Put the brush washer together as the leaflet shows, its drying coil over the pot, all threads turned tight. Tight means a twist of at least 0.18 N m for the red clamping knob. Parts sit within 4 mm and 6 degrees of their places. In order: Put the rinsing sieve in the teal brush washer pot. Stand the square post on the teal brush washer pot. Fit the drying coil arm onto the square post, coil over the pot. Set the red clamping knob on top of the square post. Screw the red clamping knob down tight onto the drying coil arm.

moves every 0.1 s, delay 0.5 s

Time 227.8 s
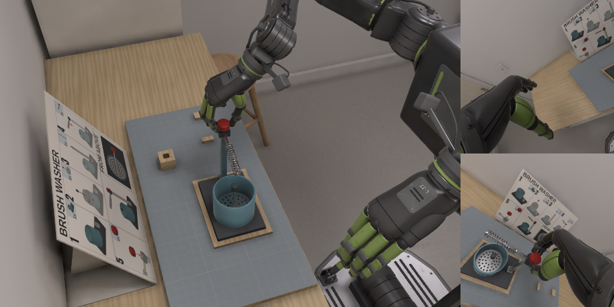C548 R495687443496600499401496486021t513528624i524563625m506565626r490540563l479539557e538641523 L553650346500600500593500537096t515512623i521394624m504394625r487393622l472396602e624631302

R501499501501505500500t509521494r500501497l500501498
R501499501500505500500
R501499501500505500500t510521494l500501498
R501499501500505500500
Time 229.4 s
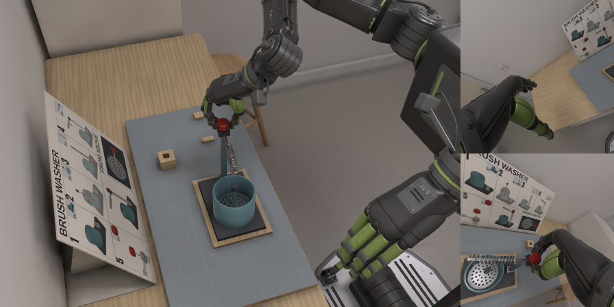C548 R494687443496600500404496528019t512529624i524562625m506564626r490543556l478542551e532638512 L553650345500600501593500537096t515512623i521394624m504394625r487393622l472396602e624631302

R501499501500503500500
R501499500500505500500
R501499501500506500500
R501499501500507500500
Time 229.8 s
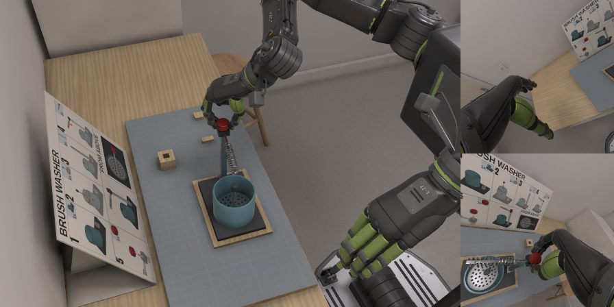C548 R494687443496600501405496531019t514529624i524562625m506564625r490543556l478542551e532638512 L553650345500600501593500537096t515512623i521394624m504394625r487393622l472396602e624631302

R501499501500507500500
R501499501500506501500e498497493
hold
hold
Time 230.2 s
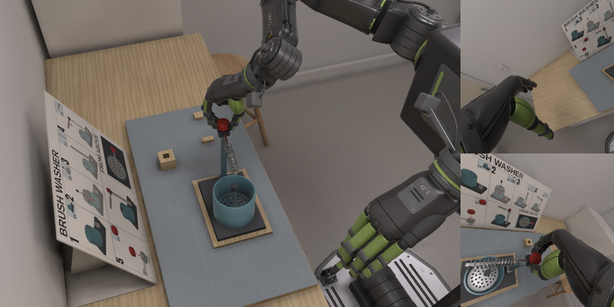C548 R494687443497600501407496535019t514529624i524562625m507564625r490543556l478542551e531638510 L553650345500600501593500537096t515512623i521394624m504394625r487393622l472396602e624631302

hold
hold
R501498501500497500500
R501498500500492500500t509516495i499494498m499489495
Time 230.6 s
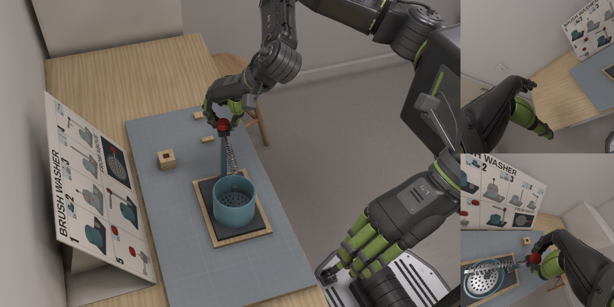C548 R494687443496600501409496542019t514529624i524562625m507564625r490543556l478542551e530637508 L553650345500600501593500537096t515512623i521394624m504394625r487393622l472396602e624631302

R501499500500485500500t503505499i499498500m500496499
R502499499500478500500t499499500i500501500m500501500
R502499499499473500500t499497500i500503500m500504500
R501499499499471500500t499496500i500505500m500505500e513506525
R501499500500472500500t499491500i500511500m500510500r500498504l501498503
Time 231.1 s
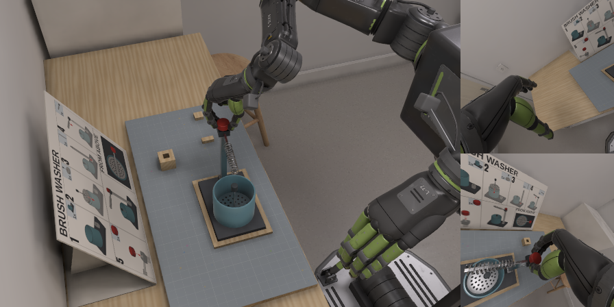C548 R494687443496600501407496536019t515529624i524562625m506564625r490543556l478542551e531637510 L553650345500600501593500537096t515512623i521394624m504394625r487393622l472396602e624631302

R501499501500474501500t500493500i500508500m500507500l500499503
R501499501499481500500t501496500r500498507l501498505
R501499500499488500500r500500504l500499503
R501499500500494500500r500500502
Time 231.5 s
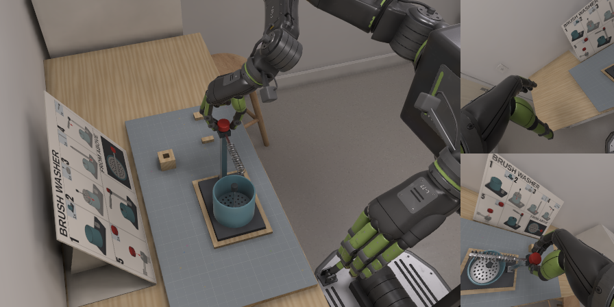C548 R494687443496600499400496499026t514525624i524566625m506568626r490543556l478542551e536640519 L553650346500600501593500537096t515512623i521394624m504394625r487393622l472396602e624631302

Rr500500502l500500502
hold
Rr500500502
Rt500505500i500496501m500495500r500499502l501499502
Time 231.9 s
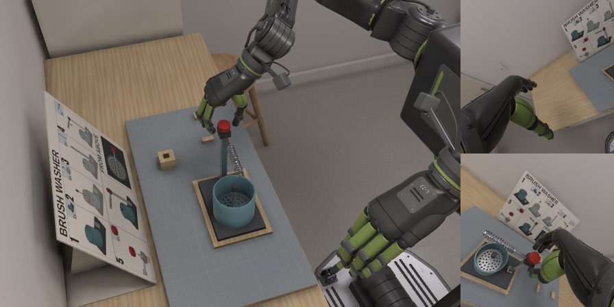C548 R494687443496600498405496469040t515519624i524574625m506575626r490541562l478540556e540642526 L553650346500600501593500537096t515512623i521394624m504394625r487393622l472396602e624631302

R502498499l501499502
R503498498t500505500i500495500m500494500
Rt500504500i500493500m500494500
Rt500504500i500494500m500494500
Rt500504500i500494500m500494500
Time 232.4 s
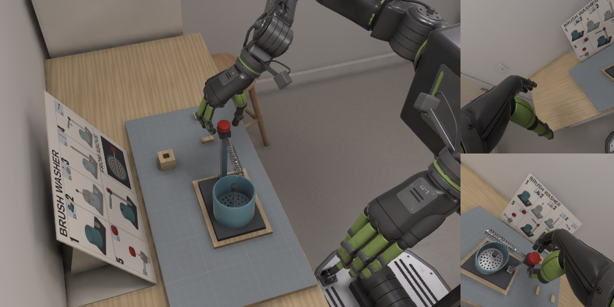C548 R494687443497600498405496468038t515520624i524573625m506574626r490540565l478539558e540642526 L553650345500600501593500537096t515512623i521394624m504394625r487393622l472396602e624631302

R501499500500501500500t500505500i500494500m500494500
Rt500500499i500493500m500499500
R501500500500502500500t501511497i499495498m500495497r500501499
R501500501500506500500t502522493i498492496m500491495r500500497l500500498
